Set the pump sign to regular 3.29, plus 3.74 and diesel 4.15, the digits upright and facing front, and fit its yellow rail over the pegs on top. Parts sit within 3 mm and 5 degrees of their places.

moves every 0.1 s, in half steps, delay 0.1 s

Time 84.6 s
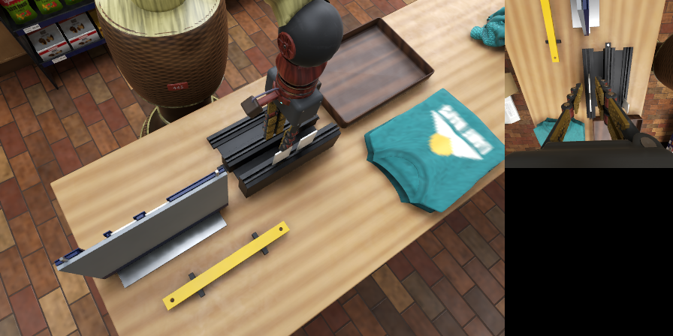C567 R523655330499600500446500584028e474522398

R521592519
R506576508
R500558503
R497534500
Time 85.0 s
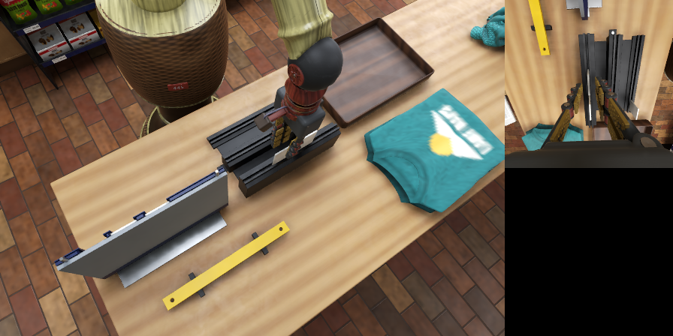C567 R526671332500600500446500584028e480528392

R497518502
R497504502
hold
hold
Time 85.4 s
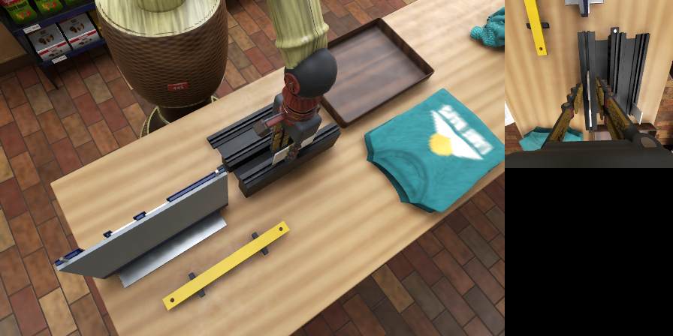C567 R526674333500600500446500584028e481530391

hold
hold
hold
R497496500
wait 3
R497498502500500500472
hold
Re509492486
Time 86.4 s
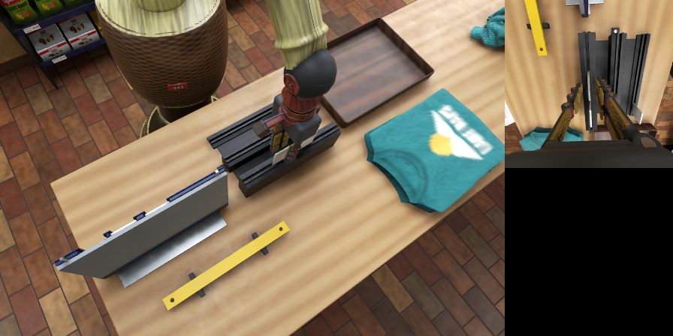C567 R526674332500600500446500584028e481530391

R497496500
hold
hold
hold
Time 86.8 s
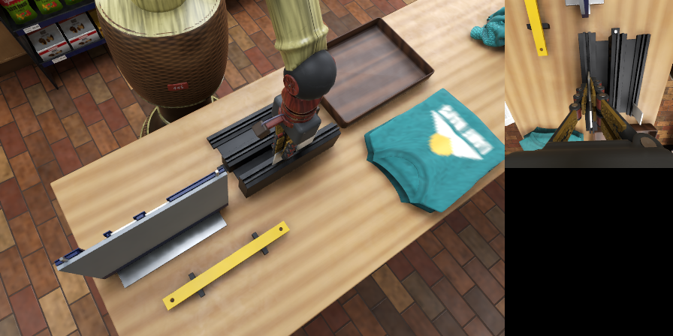C567 R526674332500600500446500584004e481529390

hold
hold
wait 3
R498482501
R497466502
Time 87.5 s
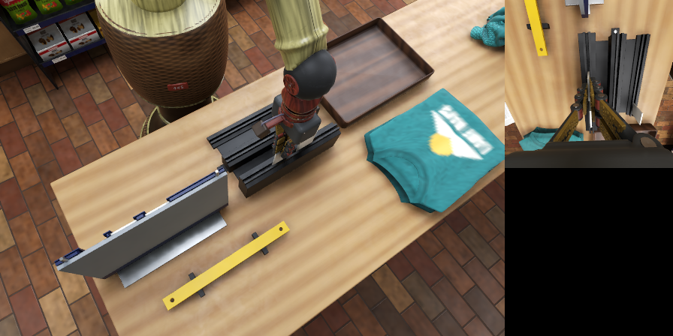C567 R526674332500600500446500584003e481529390

R490438497
R480420493
R466402480
R452398471
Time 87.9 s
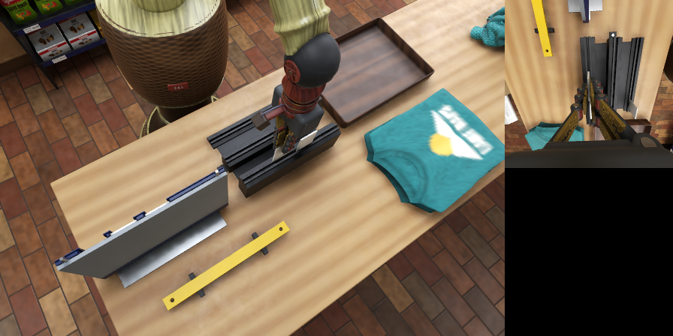C567 R524662331501600500446501584003e474522396

R443398463
R435404458
R430410455
R426414453
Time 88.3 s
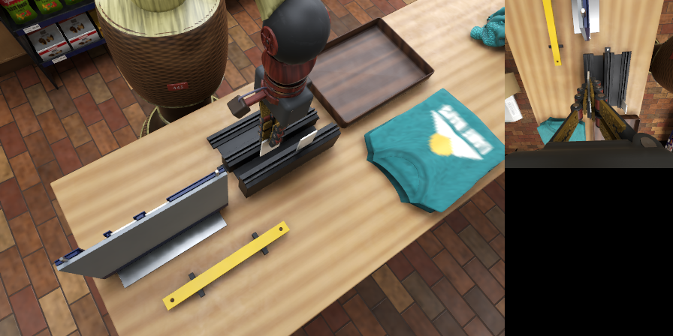C567 R512642323501600500446501584003e465516400

R419422450
R414428447
R410440445
R406446440
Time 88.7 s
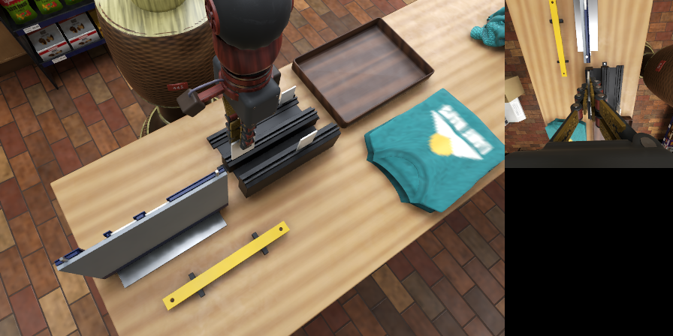C567 R496627313501600500446500584003e458513401

R402458438
R401466436
R399480437
R398490436
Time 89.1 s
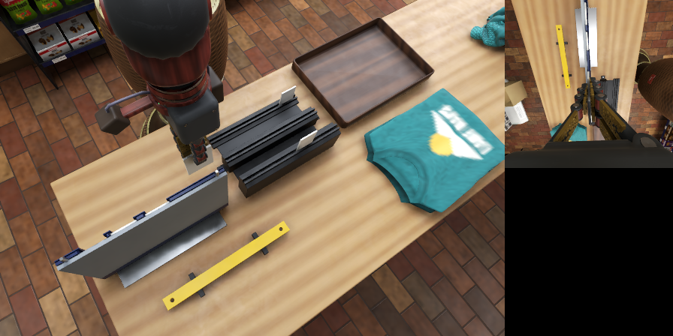C567 R477619300501600501446500584003e452515395

R397502437
R398510436
R399522437
R402530438
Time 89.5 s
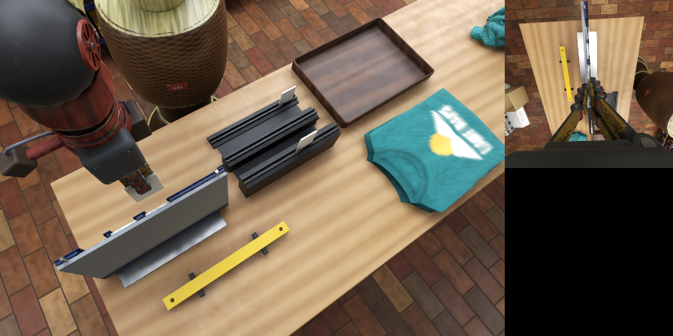C567 R457620287501600501446500584003e446519385

R409538443
R419540450
R437534462
R458526474
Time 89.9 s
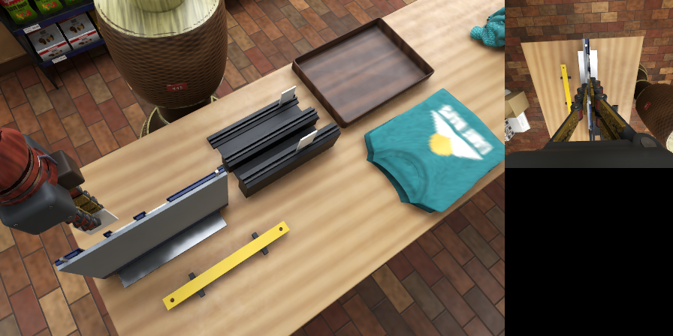C567 R439628275501600501446500584003e440526374

R477514485
R488508494
hold
hold
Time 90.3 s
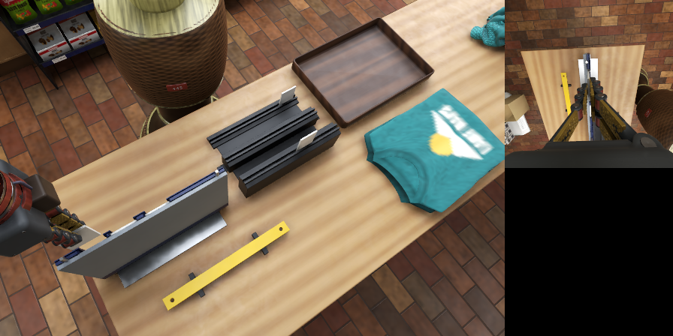C567 R434632272500600500446500584003e439528372

hold
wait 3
R502496503
hold
hold
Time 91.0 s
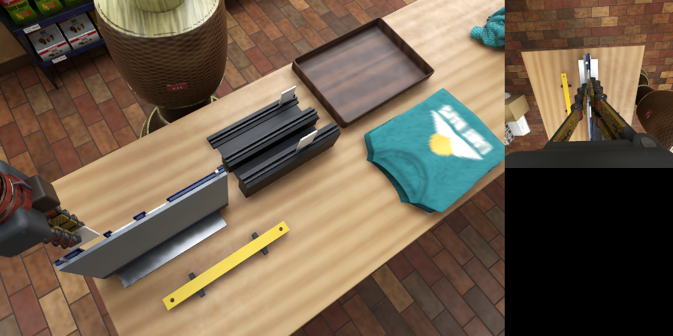C567 R435632272500600500446500584003e439528372

hold
R501508502
R501520502
R502526503
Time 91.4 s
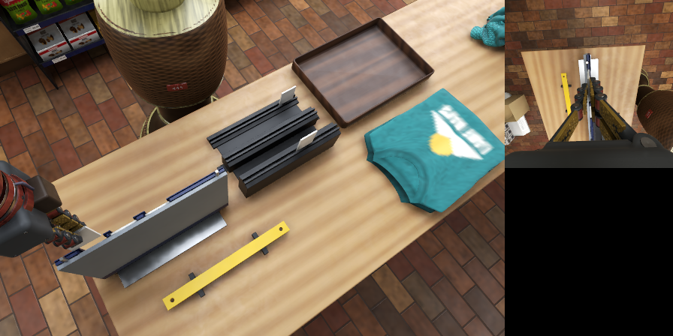C567 R435634272500600500446500584003e439529371

R502522503
R501518504
R500520503
R500530503
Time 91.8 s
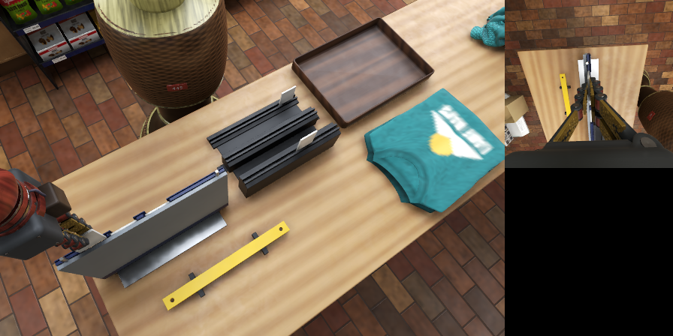C567 R435639272500600500446500584003e439530370

R501540502
R501538502
R501526502497500500522
R500510503
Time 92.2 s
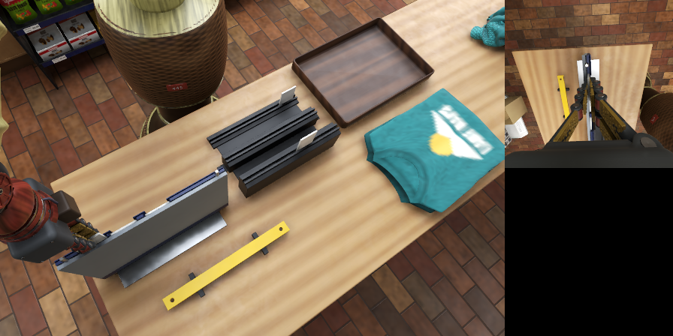C567 R435646272500600500446500584003e439532368

hold
R501496502500500500500
R501496502
hold
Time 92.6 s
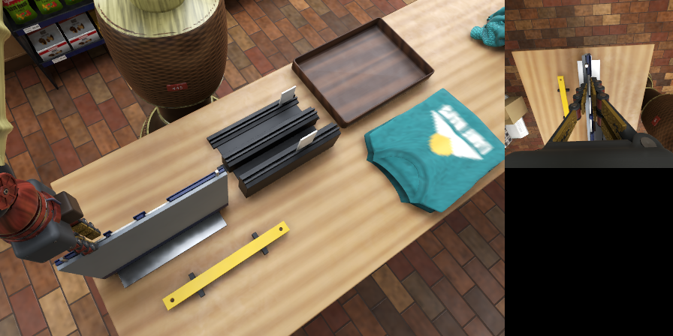C567 R435647272501600500446501584016e439533368

hold
hold
hold
hold
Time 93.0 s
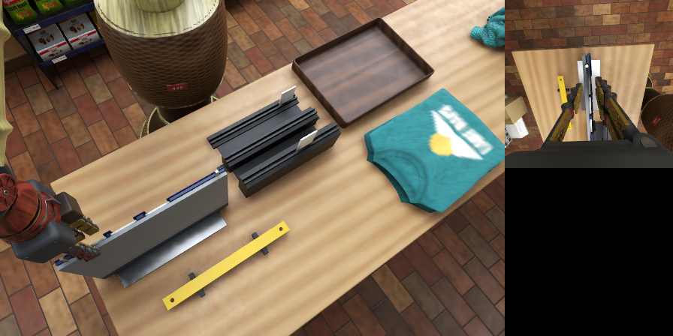C567 R435647272501600500446501584028e439533368

R504484502500500500524
R511472502
R534464500
R560470498500498500500
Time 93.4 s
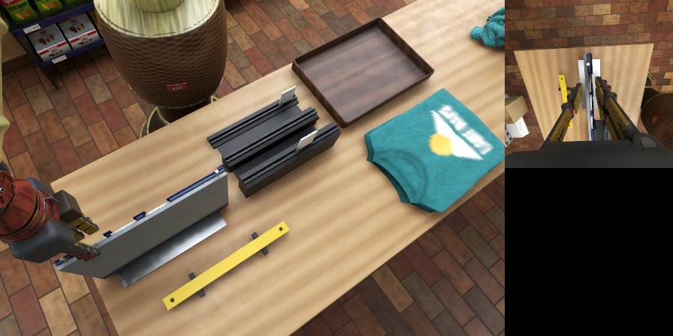C567 R437643272501600500446501584030e440531369

R590486494
R606508492500498500500
R608534492500498500500
R601550493500498500500
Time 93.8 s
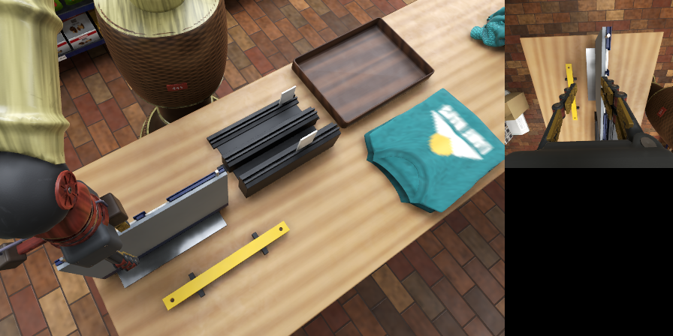C567 R457644269500600500444500583052e448533367

R590568494500498500500
R580576494499496498500
R572588497
R565592497499498498500
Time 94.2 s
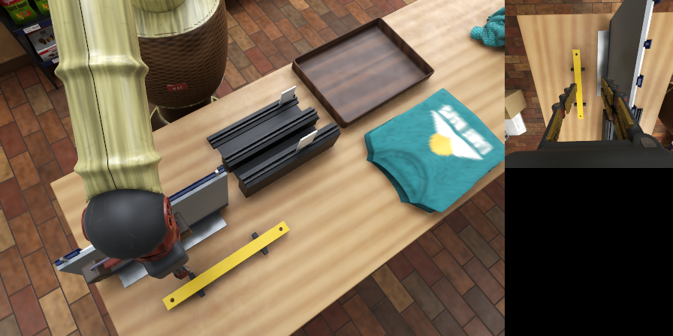C567 R474660268500600500443500582052e457542360

R556596496499498498500
R549598496
R542598499499504498500
R533590501499510498500
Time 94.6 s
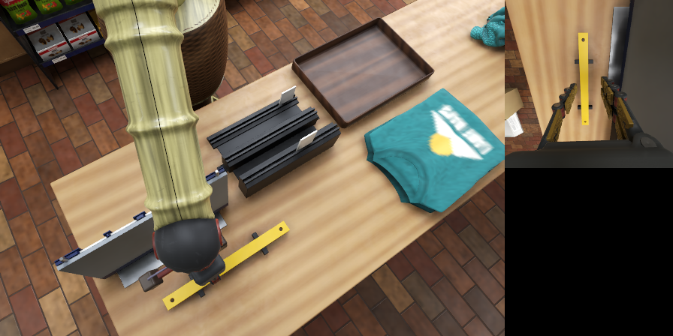C567 R486680267500600501443499582052e464553353

R523570501
R514548499
R506526501
R501514502
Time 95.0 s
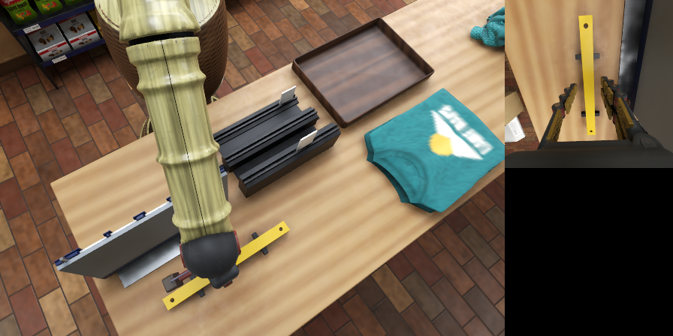C567 R490692266500600501445500584052e467560349

Re503508488
R498500501
hold
hold
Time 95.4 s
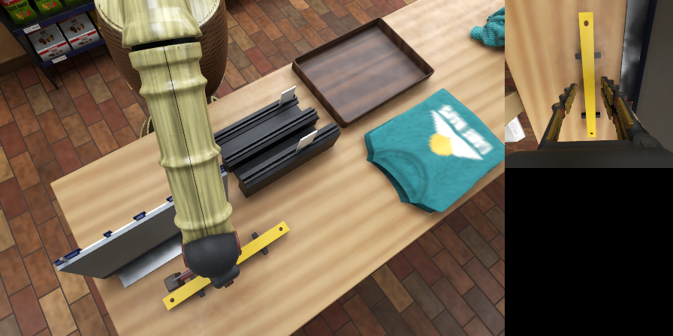C567 R490693266500600500445500584052e467561349

hold
hold
R497496502
R494496502
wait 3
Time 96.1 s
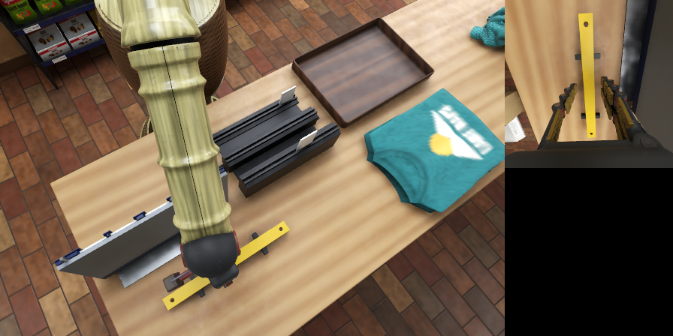C567 R489693266500600500445500584052e467561349

R500508503
R500520503
R500536503
R498540501
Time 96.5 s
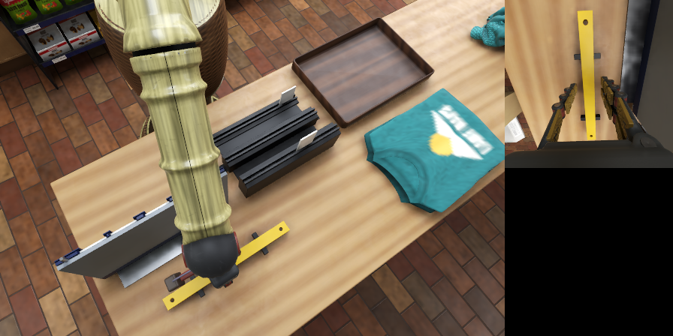C567 R490697266500600500445500584052e467563348

R497536502
R497522502
R498508501
hold
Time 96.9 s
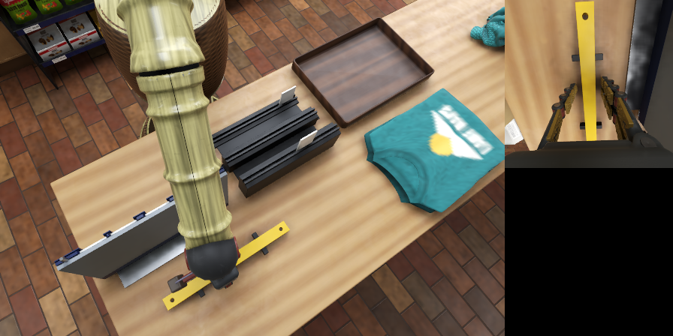C567 R490703267500600500445500584052e468567346

R498496501
R497496502497500500460
R497496502500500500460
R500496503500500500460
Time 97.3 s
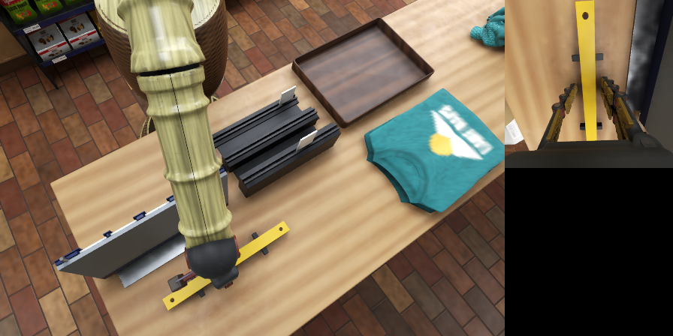C567 R490703267500600500445501584052e468567346

hold
hold
R497496502500500500460
R497496502500500500461
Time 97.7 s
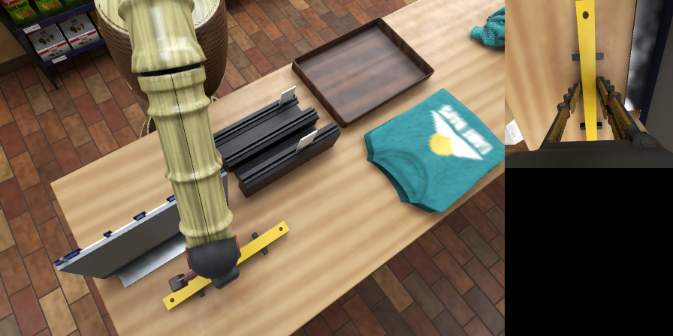C567 R490703267500600500445500584030e468567346

hold
hold
hold
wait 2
R497484502
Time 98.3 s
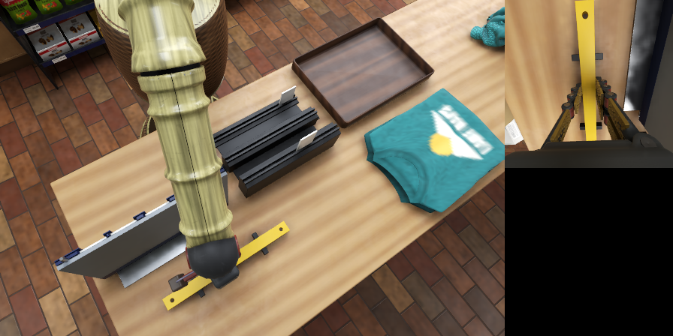C567 R490703267500600500445500584027e468567346

R497470502
R496444501499502498500
R491426504
R484404505500502500500
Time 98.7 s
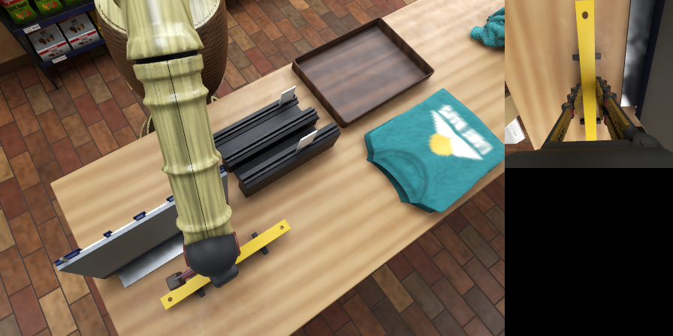C567 R489694267500600499446501584027e466560349

R475396511503502500500
R468390514502504499500
R463392517
R457394519
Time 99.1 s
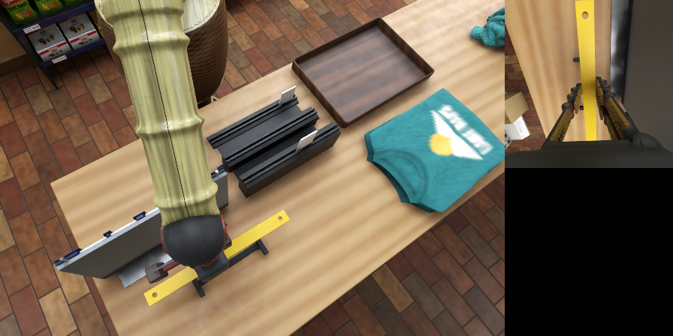C567 R483673269501600499448501585027e462547357

R451398521501502502500
R444402521
R439408525503502500500
R430414529503504500500
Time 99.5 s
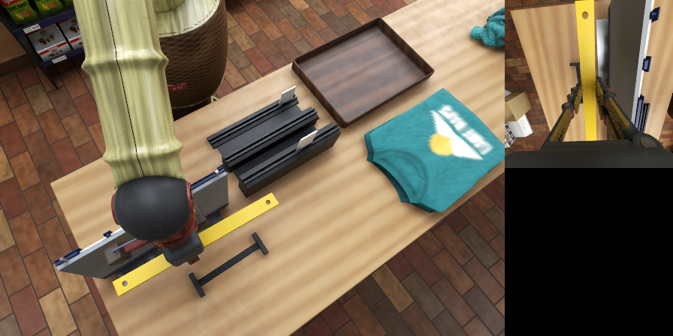C567 R473654273501600499449501586027e456535366

R424424531
R419442532500496500500
R424460531501490502500
R439480525501492502500
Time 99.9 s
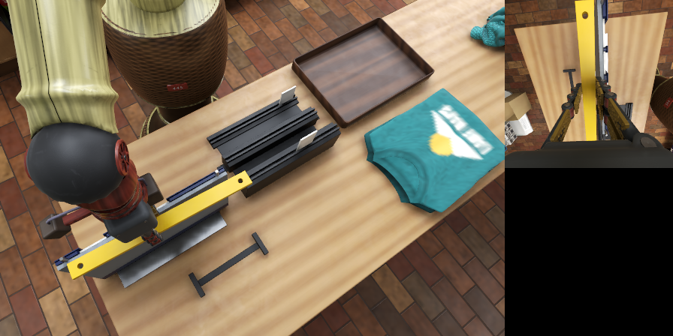C567 R458643280501600499447501585027e448527375

R456492518
R474498512
R484496509
hold
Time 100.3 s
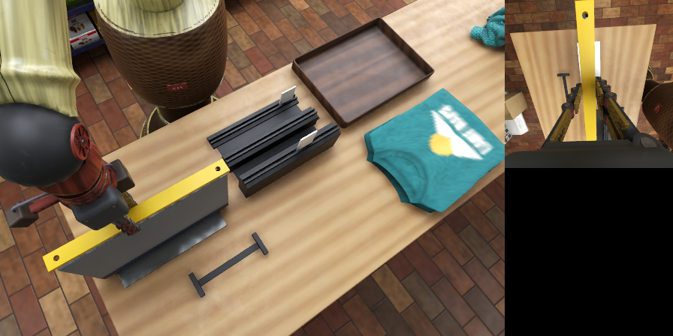C567 R451642282500600499446501584027e446525377

R498496504
hold
hold
hold
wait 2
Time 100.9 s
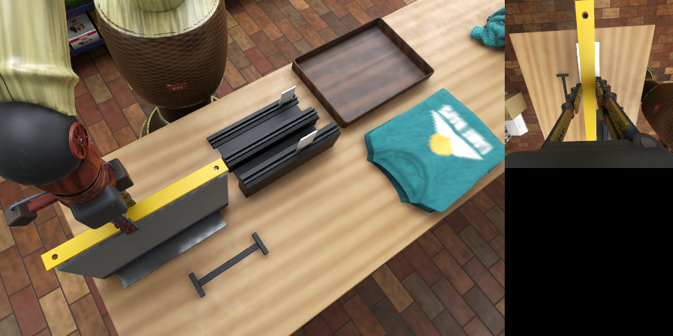C567 R451642282500600499446500584027e446525377

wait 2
R501502502
R501508502500498500500
R501510502
R500508503
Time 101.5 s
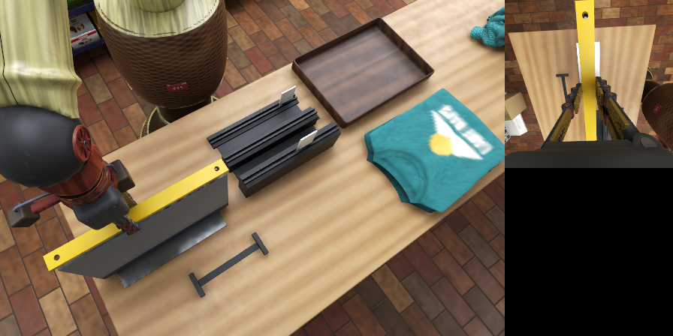C567 R451644282500600500445500584027e446526376

R500506503
R498508504
R500508503
R500512503
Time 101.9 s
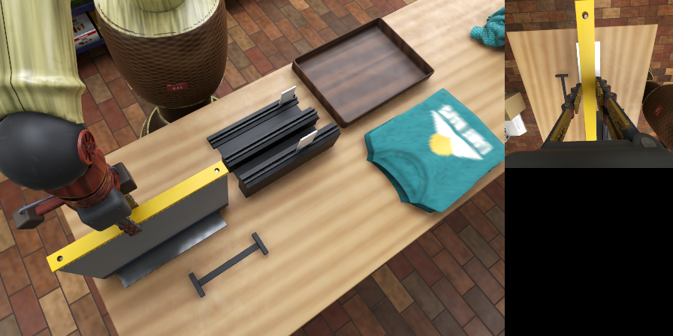C567 R451646282500600500445500584027e446527375

R500514503
R498514501
R498508501
hold
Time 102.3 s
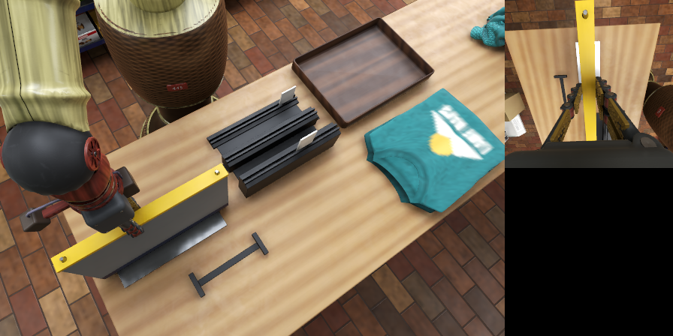C567 R451650282500600500445500584027e446528374

R500496503
hold
hold
R500496503500500500525
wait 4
